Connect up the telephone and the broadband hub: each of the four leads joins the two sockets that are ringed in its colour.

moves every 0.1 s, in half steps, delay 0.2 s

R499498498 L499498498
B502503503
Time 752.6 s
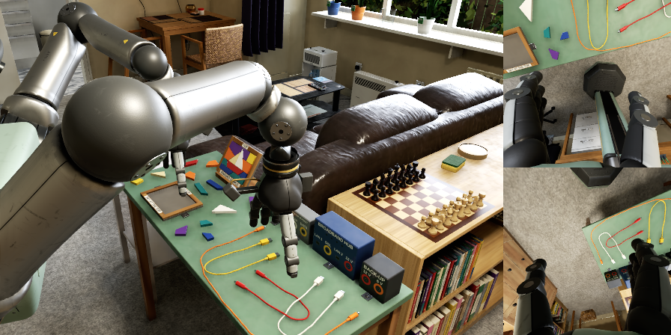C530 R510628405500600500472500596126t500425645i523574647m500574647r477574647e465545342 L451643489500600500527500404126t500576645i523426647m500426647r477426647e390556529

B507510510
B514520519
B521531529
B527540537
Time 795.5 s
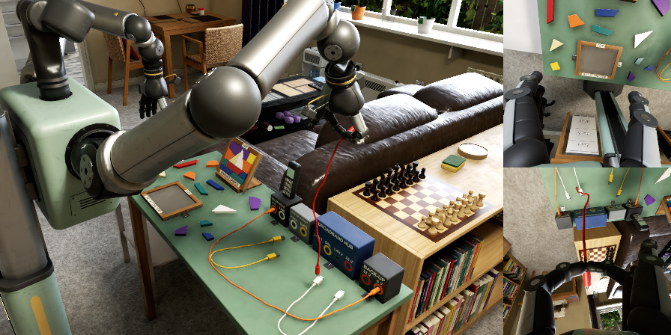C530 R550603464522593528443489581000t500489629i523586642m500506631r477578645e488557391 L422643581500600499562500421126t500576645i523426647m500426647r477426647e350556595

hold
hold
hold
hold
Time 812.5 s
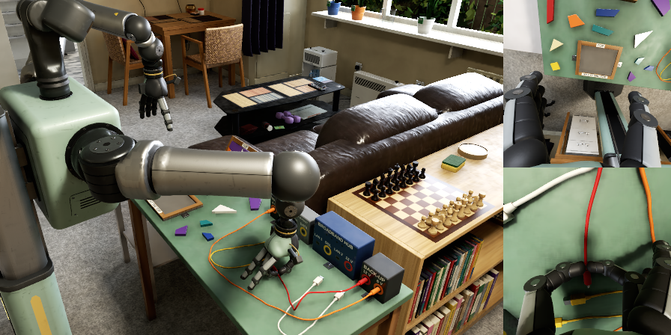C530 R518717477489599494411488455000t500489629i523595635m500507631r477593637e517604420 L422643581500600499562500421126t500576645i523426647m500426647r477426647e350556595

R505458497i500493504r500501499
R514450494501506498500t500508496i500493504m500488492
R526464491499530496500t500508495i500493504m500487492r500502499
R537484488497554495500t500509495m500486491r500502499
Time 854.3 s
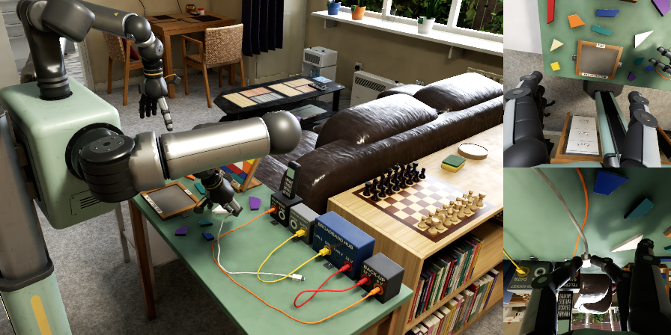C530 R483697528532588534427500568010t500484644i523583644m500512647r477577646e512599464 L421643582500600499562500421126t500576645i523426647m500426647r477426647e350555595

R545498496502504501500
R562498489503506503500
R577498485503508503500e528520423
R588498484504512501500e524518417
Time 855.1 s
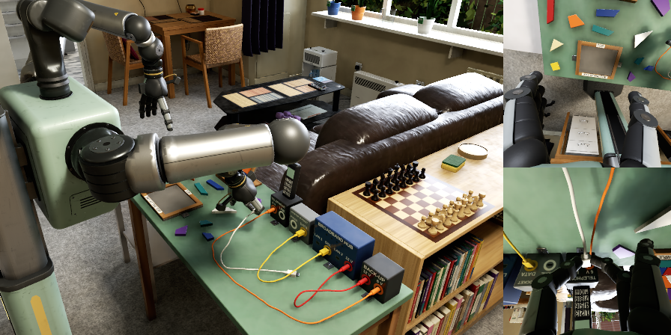C530 R504697529534588534434497575010t500484644i523583644m500512647r477577646e516600449 L422643582500600499562500421126t500576645i523426647m500426647r477426647e350555595

R529534508
R516530509
R507518506
R502506501
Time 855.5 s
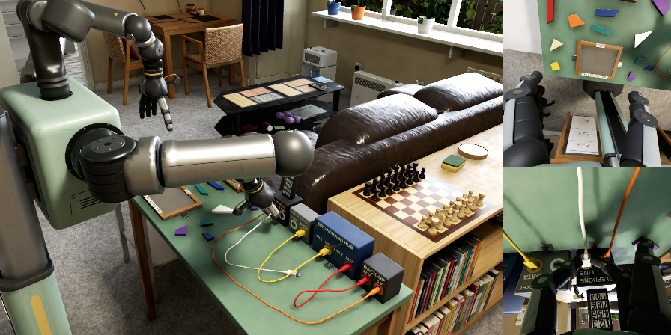C530 R515702529534588534436496576010t500484644i523583644m500512647r477577646e517604444 L422643581500600499562500421126t500576645i523426647m500426647r477426647e349556595

hold
hold
hold
hold
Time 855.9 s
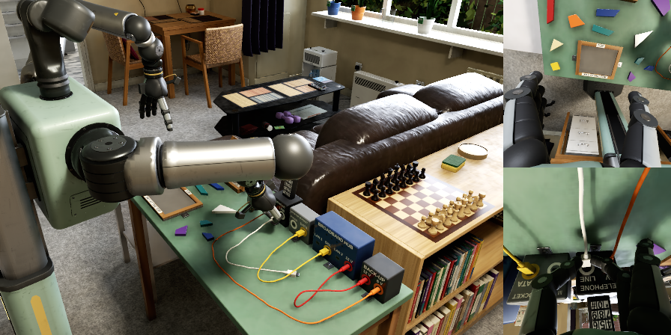C530 R516705530534588534436495576010t500484644i523583644m500512647r477577646e517606444 L421643581500600499562500421126t500576645i523426647m500426647r477426647e349556595

hold
R501500502502504501500
R504502507
R505502506
R502498501500502500500
R501498498
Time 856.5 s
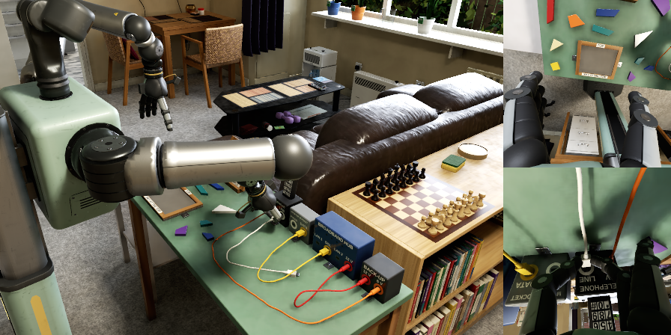C530 R517705532535587534437495577010t500484644i523583644m500512647r477577646e517607445 L421643581500600499562500421126t500576645i523426647m500426647r477426647e349556595

hold
hold
hold
R498498499
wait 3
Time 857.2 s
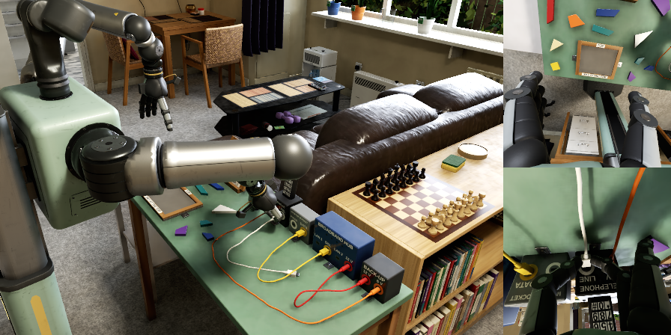C530 R517705532535587534438495578010t500484644i523583644m500512647r477577646e517607445 L421643582500600499562500421126t500576645i523426647m500426647r477426647e349556595

R502498501
R504498501
R505498504
R505498504
R507498504t500522490i500506496m500468482r500501499
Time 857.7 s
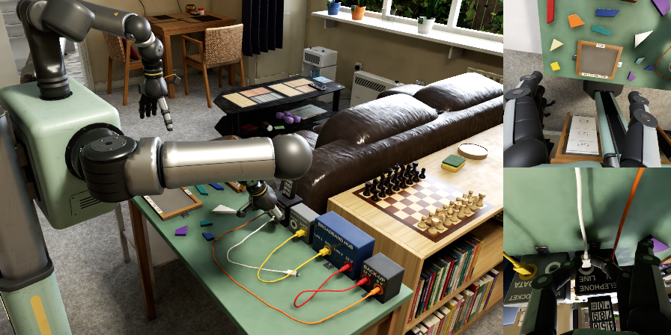C530 R517705532535587534438495578010t500484644i523583644m500512647r477577646e517607445 L421643581500600499562500421126t500576645i523426647m500426647r477426647e349556595

R507500504t500526487m500464477
R507500504t500529484m500460472
R509498505t500532482i500505497m500456468e498496506
Rt500534479m500452463e500494506
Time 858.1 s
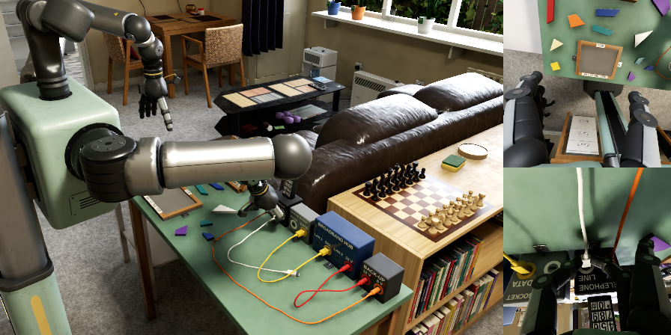C530 R518705533535587534438495578009t500485644i523583643m500512647r477577646e517607446 L421643581500600499562500421126t500576645i523426647m500426647r477426647e350556595

Rt500535477m500451460
hold
hold
hold
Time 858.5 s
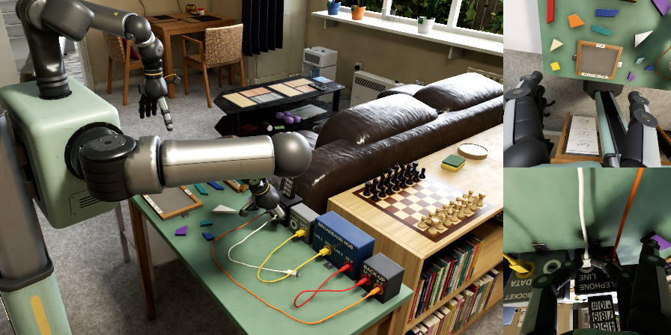C530 R519705533535588534438495578008t500486644i523588641m500512647r477578645e517606446 L421643581500600499562500421126t500576645i523426647m500426647r477426647e350555595

R505498504
R509498507
R512498510502500501500
R515500513
R518500516
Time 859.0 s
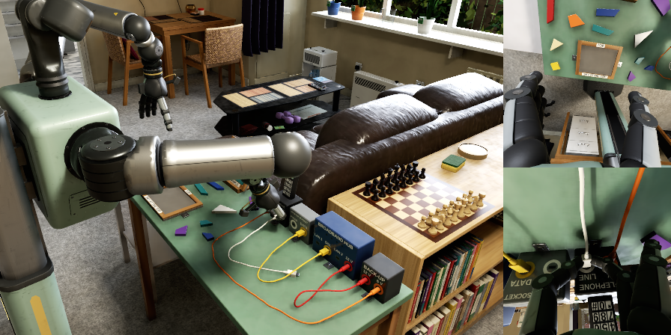C530 R519705533534588534437495578008t500486644i523588640m500512647r477578645e517606446 L421643581500600499562500421126t500576645i523426647m500426647r477426647e350555595

R520500518
Rt500533479m500450459
R520500516
hold
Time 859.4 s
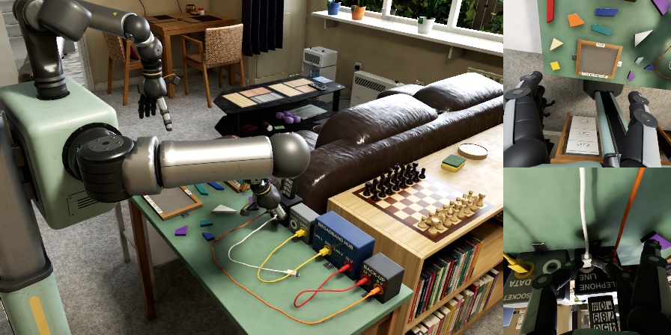C530 R520705533533588534437494578008t500486643i523588640m500512646r477578645e517606446 L421643581500600500562500421126t500576645i523426647m500426647r477426647e350555595

hold
hold
R513498512
R507498506
R500500500
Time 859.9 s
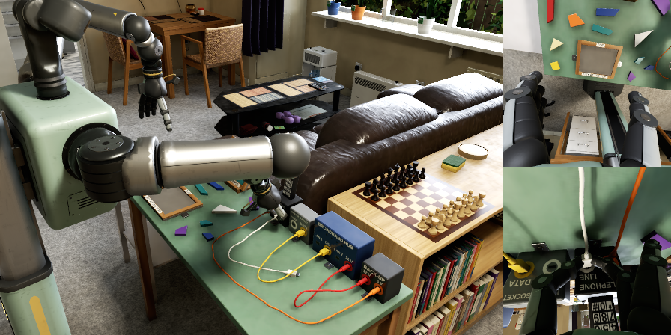C530 R520705533533588533437494578008t500486643i523588640m500512646r477578645e517606446 L421643581500600499562500421126t500576645i523426647m500426647r477426647e350555595

R497498497
R497498497
hold
hold
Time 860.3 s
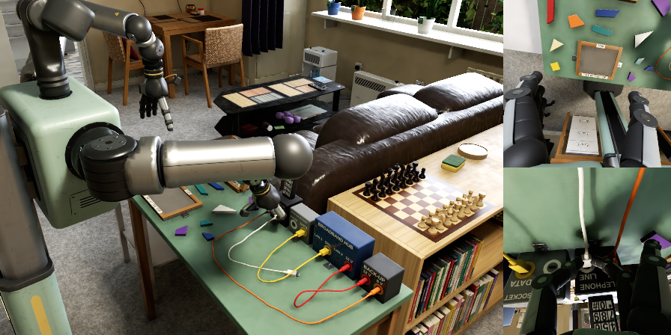C530 R519705533534588534437494578008t500486643i523588640m500512647r477578645e517606445 L422643582500600499562500421126t500576645i523426647m500426647r477426647e350555595

Rt500518492m500470484
Rt500501500m500499500
Rt500499500m500500501
Rm500500499
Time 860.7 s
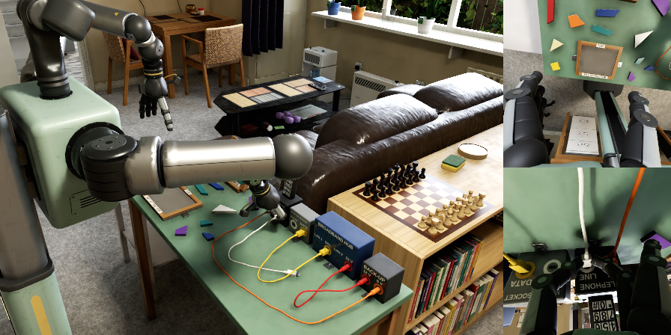C530 R519705533534587534437494578009t500485644i523588640m500512647r477578645e517606445 L422643582500600499562500421126t500576645i523426647m500426647r477426647e350555595

Rt500500499m500500499
Rt500500499
Rt500497499m500503499
Rt500496499
Rt500496500
Rt500498501i500505497m500503500r500508496
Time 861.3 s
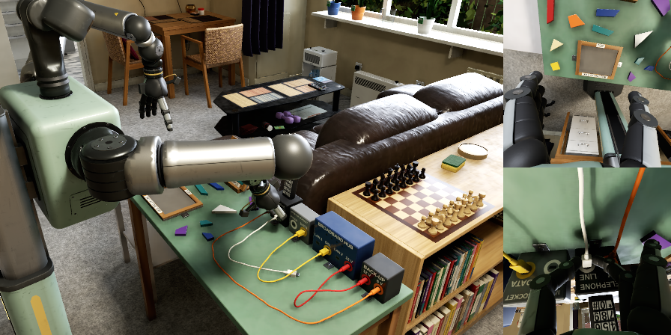C530 R519705533534587534438494578015t500483644i523588640m500515647r477578645e517606445 L421643582500600499562500421126t500576645i523426647m500426647r477426647e350555595

Ri500506496r500514492
Ri500511491r500514492
Rt500500501i500509493r500513491
Ri500509493r500511493
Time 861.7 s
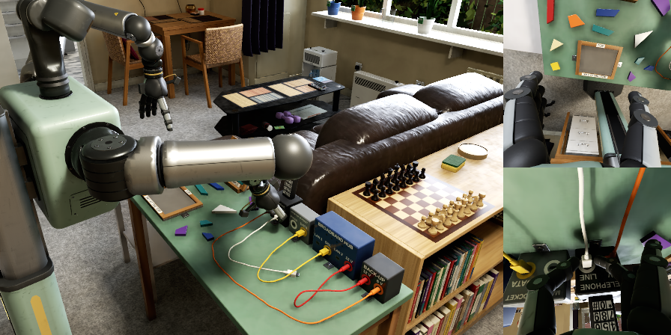C530 R519705533534587534438494578021t500480644i523591639m500518647r477584642e517606445 L421643581500600499562500421126t500576645i523426647m500426647r477426647e350555595

Rr500509494
R491492493r500506495
R481478486i500502498r500503497
R479470473500504500500t500496500m500503500r500502498
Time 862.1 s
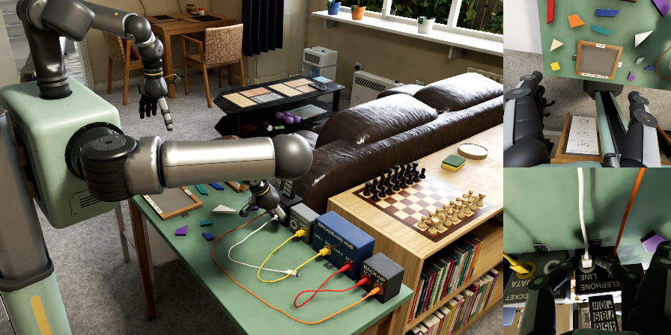C530 R519705533534587534438494578022t500479645i523601631m500519647r477599632e517606445 L421643582500600499562500421126t500576645i523426647m500426647r477426647e350555595

R482472460498512499500r500502498e500478492
R493484450498520499500t500497500i500503497m500503500
R504494441498528499500
R511502434498532499500
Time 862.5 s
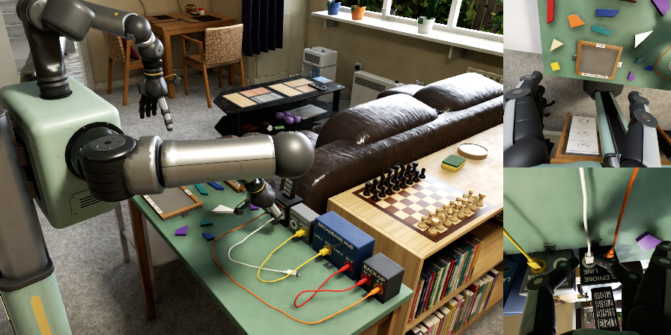C530 R516700527536588533441494580026t500477645i523600631m500521647r477599632e517603443 L421643581500600499562500421126t500576645i523426647m500426647r477426647e350555595

R511502434498532499500r500503498
R511500434498534499500
R511500434498534499500r500504496
R511500434498532499500r500503497e502494494
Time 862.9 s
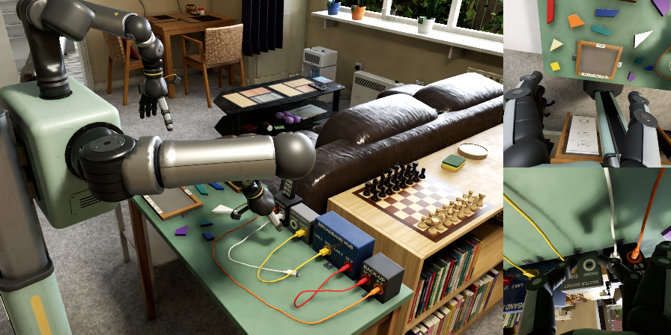C530 R518700514542588523460495592029t500476645i523600631m500522647r477598633e517603439 L422643582500600499562500421126t500576645i523426647m500426647r477426647e350555595

R511502434498532499500e499478498
R510500436498532499500e498474499
R510500436498532501500e499482498
R511500434498534501500e497476495
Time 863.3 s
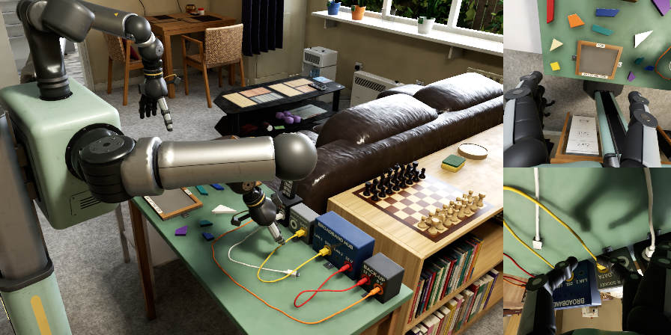C530 R520701499546588511484496599029t500476645i523600631m500522647r477602630e517601436 L421643581500600499562500421126t500576645i523426647m500426647r477426647e349556595

R510500436498532499500e498480493
R509500446498528499500
R508500459498522501500
R503500474498512501500
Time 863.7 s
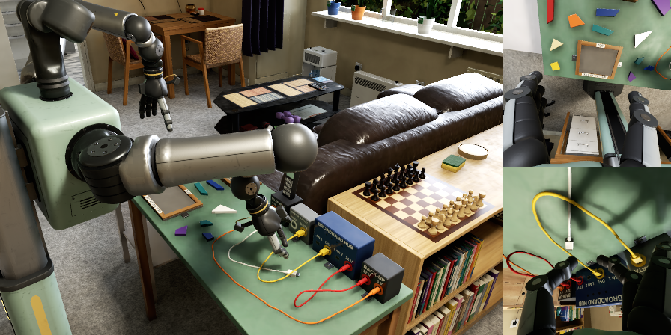C530 R523701486547588499508497600029t500476645i523600631m500522647r477602629e517596434 L421643581500600499562500421126t500576645i523426647m500426647r477426647e349556595

R501498488
R499498496500502500500
hold
hold
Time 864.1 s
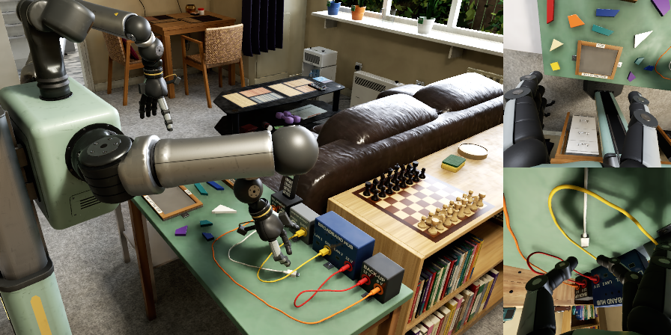C530 R524701479546588492519498598029t500476645i523600631m500522647r477602629e517596431 L422643581500600499562500421126t500576645i523426647m500426647r477426647e350556595

hold
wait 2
R486514504501498498500
R476532512501496498500
R478544510
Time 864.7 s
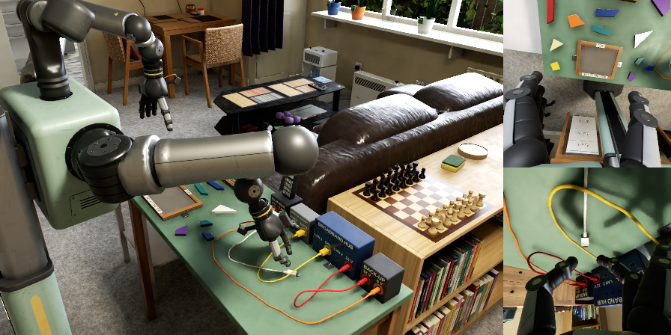C530 R524701479546588492520498598029t500476645i523600631m500522647r477602629e517596431 L422643581500600499562500421126t500576645i523426647m500426647r477426647e350556595

R488548505500498500500
R501538496
R513520489e502506494
R518512487e501500484
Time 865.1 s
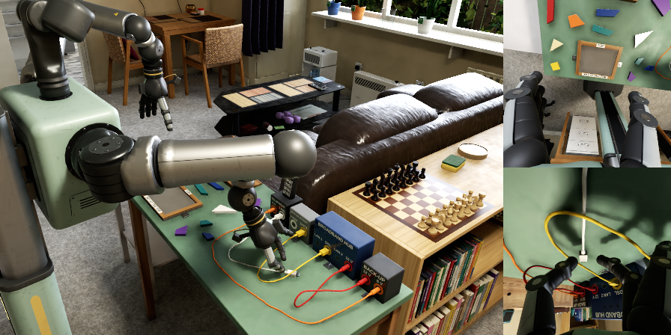C530 R520710481547588493518498598029t500476645i523600631m500522647r477602629e518602437 L421643582500600499562500421126t500576645i523426647m500426647r477426647e350556595

R518506488
R509502492
R503500497
hold
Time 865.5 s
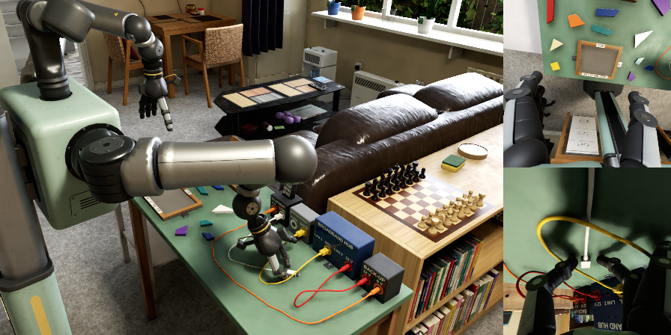C530 R524714479547588493517498598028t500477645i523600631m500522647r477602629e518603434 L421643581500600499562500421126t500576645i523426647m500426647r477426647e349556595

Rt500501501i500502498m500498500
Rt500504500m500495500
hold
Rt500505500m500495500
Rt500505500m500495500
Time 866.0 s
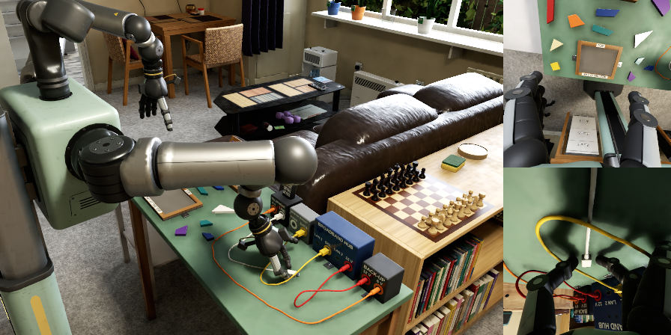C530 R524713479547588493517498598025t500478645i523600632m500520647r477602629e518603434 L421643581500600499562500421126t500576645i523426647m500426647r477426647e350556595

Rm500495500
Rt500505500m500495500
Rt500505500m500495500
Rt500501500m500499500
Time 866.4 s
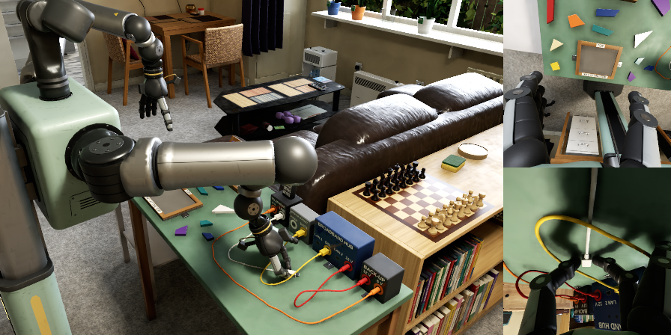C530 R524713479547588493517498598015t500482645i523600632m500515647r477602629e518603434 L421643581500600499562500421126t500576645i523426647m500426647r477426647e350556595

Rt500515494i500501499m500478490r500498502
Rt500528485i500498501m500460474r500494505
Rt500537477i500495504m500451459
Ri500494505m500452460r500494505
R498500499t500530483i500495504m500457468r500494505
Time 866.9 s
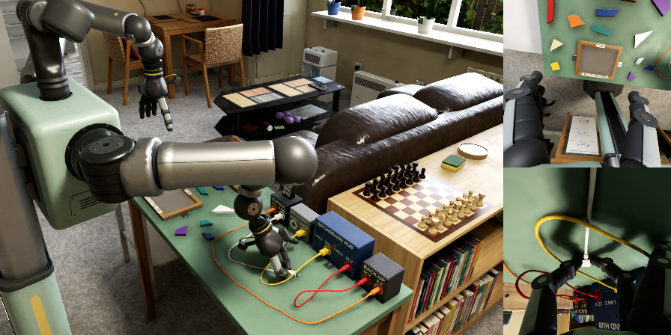C530 R524713479547588493517498598010t500484645i523598633m500511646r477601631e518603434 L421643581500600499562500421126t500576645i523426647m500426647r477426647e350556595

Rt500525487i500494504m500463476r500493505
Rt500519491i500494504m500470483r500493505
Rt500518492i500496503m500472485r500493504
R496498499t500522490m500466480r500493504
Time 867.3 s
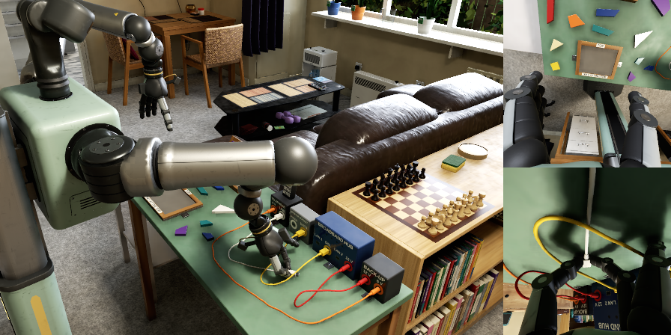C530 R524714479547588493517498598009t500485644i523591639m500512646r477593637e518603434 L421643581500600499562500421126t500576645i523426647m500426647r477426647e350556595

R487492502t500525487i500499500m500462475r500494504
R479482507t500529484m500458470r500494503
R479462508500498500500t500528484m500459471
R483442510500494500500t500523489i500501499m500466479
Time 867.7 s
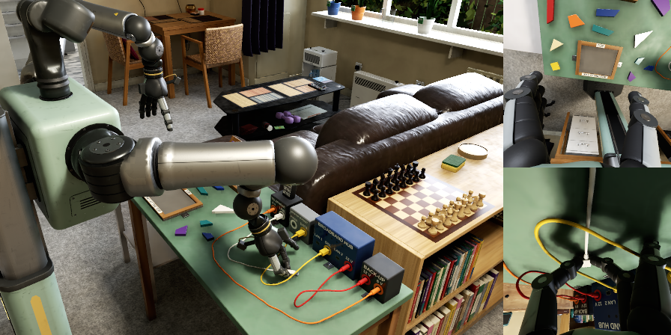C530 R523713479547588494517498598009t500485644i523587641m500512646r477585642e518603434 L422643581500600499562500421126t500576645i523426647m500426647r477426647e349556595

R489426518500492500500t500517493m500473486r500496502e493440510
R491424524498490499500i500504497m500474486r500496502e491430518
R494444529498480499500i500506496e492450506
R497470532500470500500e496480491
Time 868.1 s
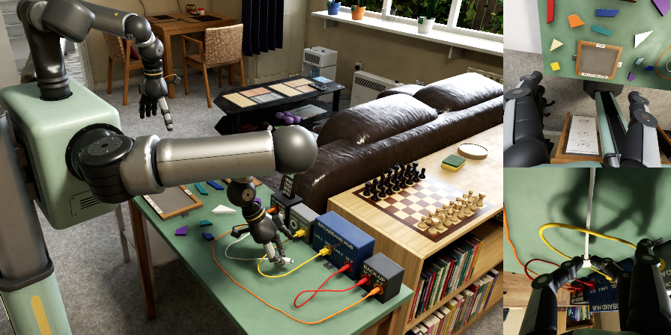C530 R520704481547588495514498599009t500485644i523583644m500512646r477581644e517595436 L422643582500600499562500421126t500576645i523426647m500426647r477426647e349556595

R500490535502466501500e499496483
R500498542502464501500e504516480
R501502546502464501500e504518478
R503504549502464501500
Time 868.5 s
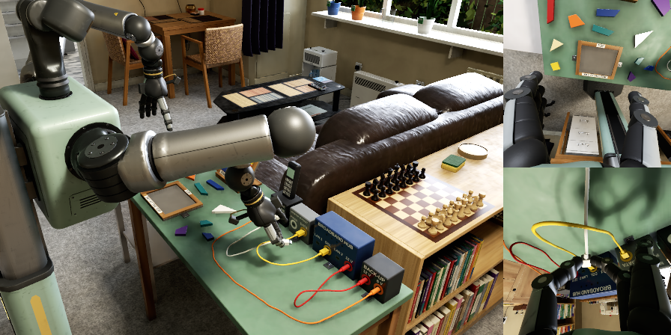C530 R519694489547588503497498600010t500484645i523582644m500512646r477577646e516588435 L421643582500600499562500421126t500576645i523426647m500426647r477426647e350556595

R501504548502462501500
R500504550502462501500
R501504548502464501500
R501504548501464502500
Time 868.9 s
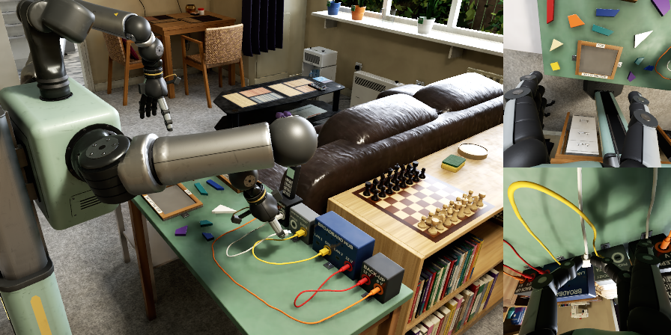C530 R520695501543588518466497594010t500484645i523583644m500512646r477577646e516592432 L422643582500600499562500421126t500576645i523426647m500426647r477426647e349556595

R501504540501466502500
R504506530502470501500
R507518527502480501500e501508502
R513530527502490501500
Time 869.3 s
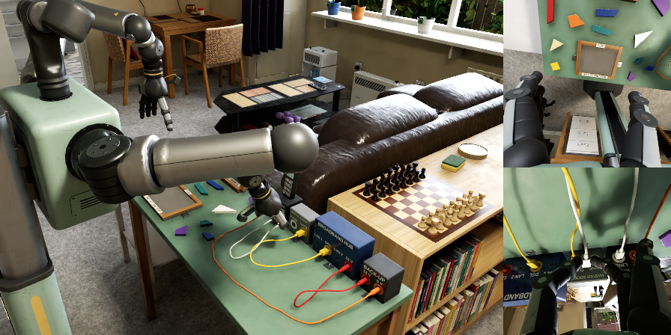C530 R520696511536589529443496582010t500484645i523583644m500512646r477577646e517594430 L422643582500600499562500421126t500576645i523426647m500426647r477426647e349556595

R516536523
R515532515500500500500e503532511
R509520507
hold
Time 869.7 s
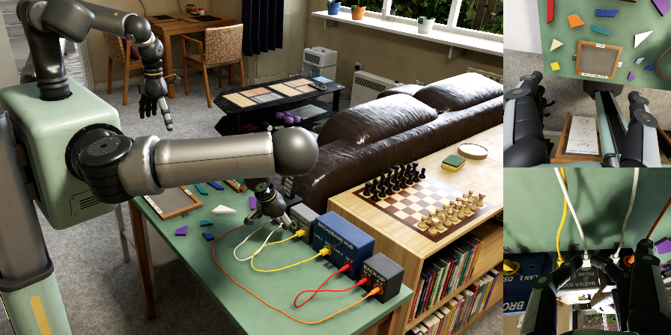C530 R523702517533589533435495576010t500484645i523583644m500512646r477577646e517597432 L421643581500600499562500421126t500576645i523426647m500426647r477426647e349556595

hold
hold
hold
hold
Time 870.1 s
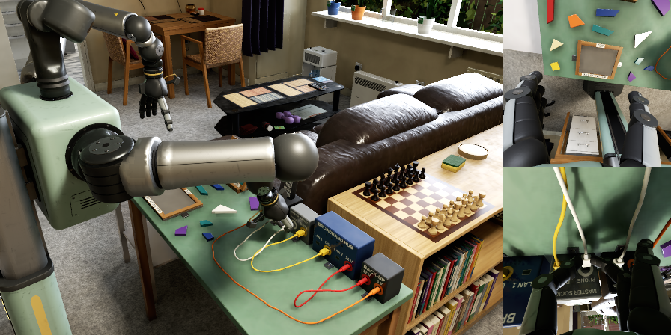C530 R524705518533589533435495576010t500484645i523583644m500512646r477577646e518600433 L422643581500600499562500421126t500576645i523426647m500426647r477426647e349556595

hold
R502498501500502500500
R506498502
R505498504502502501500
R505498504
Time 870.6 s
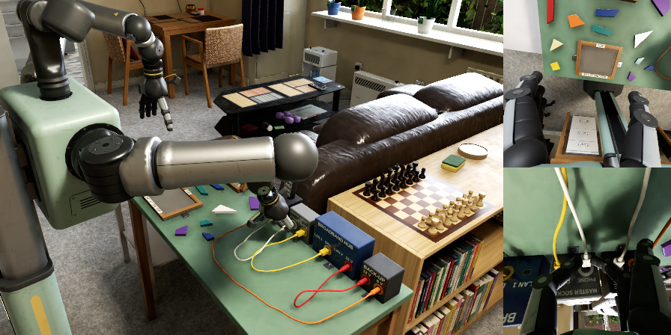C530 R525705519533589533436495577010t500484645i523583644m500512646r477577646e518600433 L422643581500600499562500421126t500576645i523426647m500426647r477426647e349556595

R506498502
R506498502
R505498504
R505498504t500519491i500506496m500471484r500501499
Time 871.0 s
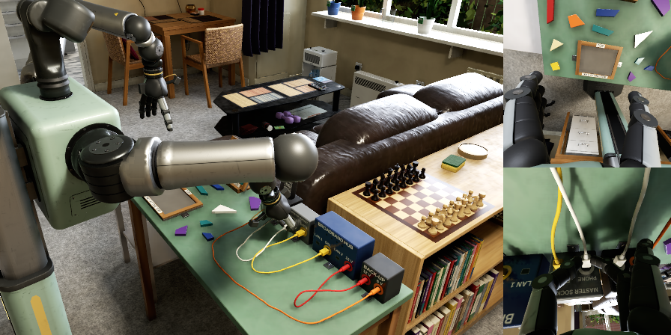C530 R526705519533588533436495577010t500484645i523583644m500512646r477577646e518601433 L421643581500600499562500421126t500576645i523426647m500426647r477426647e349556595

R507498504t500523489m500467480
R509498505t500526486m500462476
R507498504t500529484m500459471
Rt500532481m500455466
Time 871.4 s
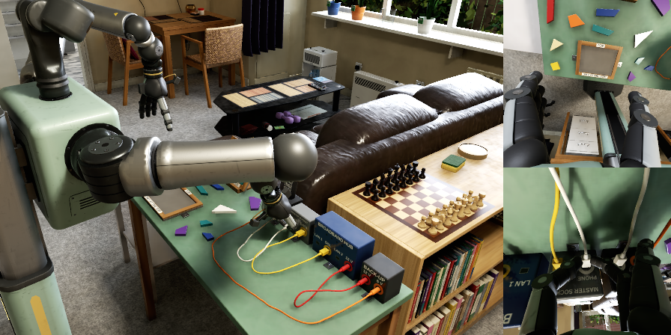C530 R527705520533589533436495577009t500484645i523583644m500512646r477577645e518601433 L421643581500600499562500421126t500576645i523426647m500426647r477426647e350556595

Rt500534478m500452461
R504498501501500498500
hold
Rt500533479
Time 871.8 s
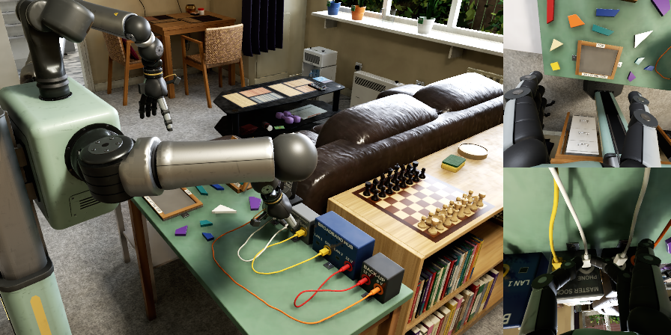C530 R527705520533589533436495577009t500485644i523583643m500512646r477578645e518601433 L421643581500600499562500421126t500576645i523426647m500426647r477426647e350556595

hold
hold
hold
R505496504
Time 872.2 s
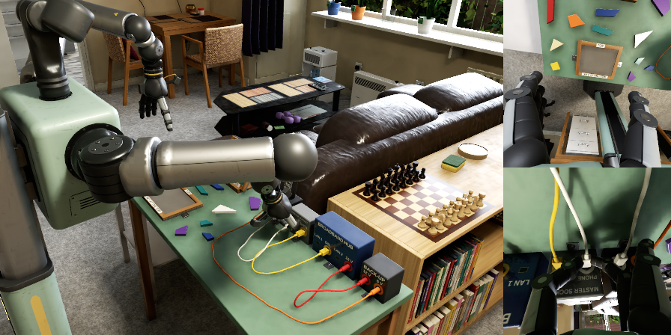C530 R527705520533588533436495577008t500486644i523583643m500512646r477578645e518601434 L421643581500600499562500421126t500576645i523426647m500426647r477426647e350556595

R509496507
R512496508
R512496508
R512496510
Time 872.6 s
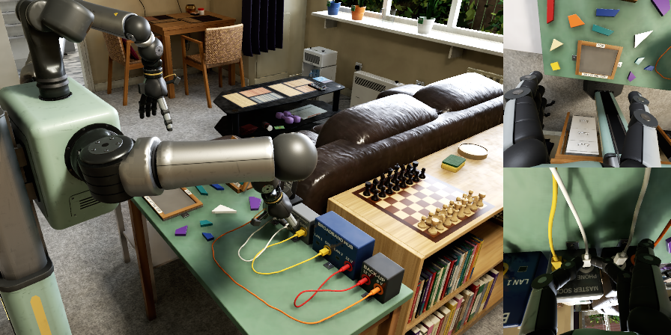C530 R528705521533588533436495577008t500486644i523583643m500512646r477578645e518601434 L421643581500600499562500421126t500576645i523426647m500426647r477426647e350556595

R516494511
R519494514
R521496514
hold
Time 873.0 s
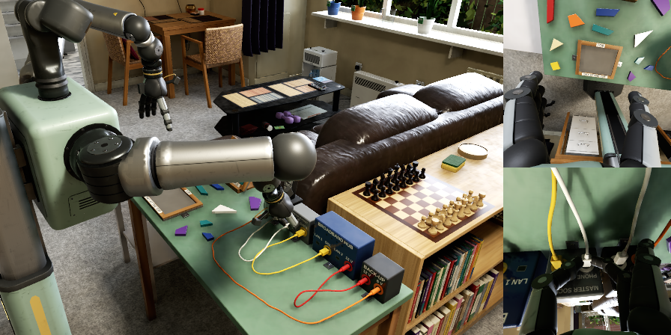C530 R528705521532589533436495577009t500486644i523583643m500512646r477578645e517601434 L421643581500600499562500421126t500576645i523426647m500426647r477426647e350556595

hold
hold
hold
hold
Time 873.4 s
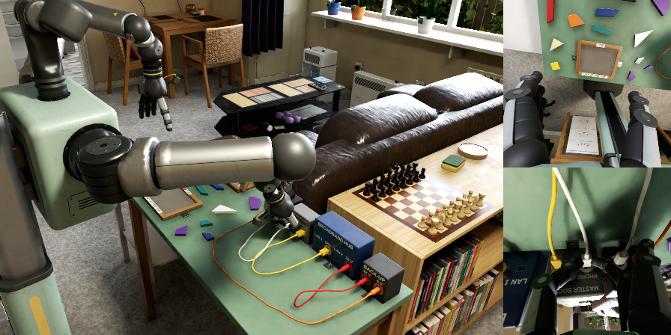C530 R528705521532589533436495576008t500486644i523583643m500512646r477578645e517601434 L421643581500600499562500421126t500576645i523426647m500426647r477426647e350556595

R512496510
R505496504
R500498500
R497498497
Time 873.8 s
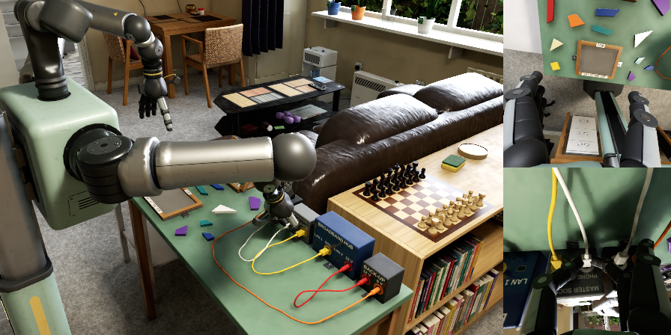C530 R528705521532589533436495576008t500486644i523583643m500512646r477578645e518601434 L421643581500600499562500421126t500576645i523426647m500426647r477426647e350556595

R497498497
hold
Rt500530482i500505497m500455466r500499501
Rt500526486i500504497m500460473r500497501
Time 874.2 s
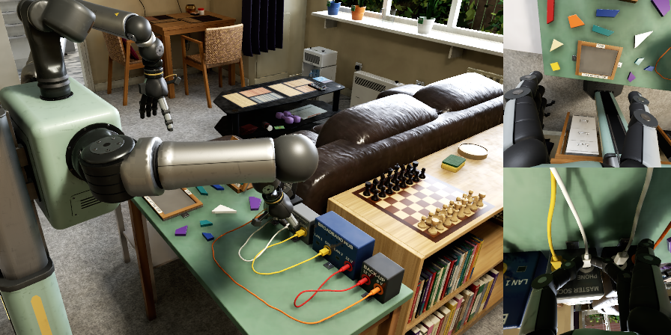C530 R528705521533588533436495577008t500486644i523583643m500512646r477578645e518601433 L422643582500600499562500421126t500576645i523426647m500426647r477426647e350556595

Rt500521490i500502499m500467480r500494502
Rt500516493i500501499m500474486r500496502
R497498497t500520491i500503498m500469482r500499500
R497500495t500524488m500464478r500501500
Rt500527485i500505497m500460473r500502499
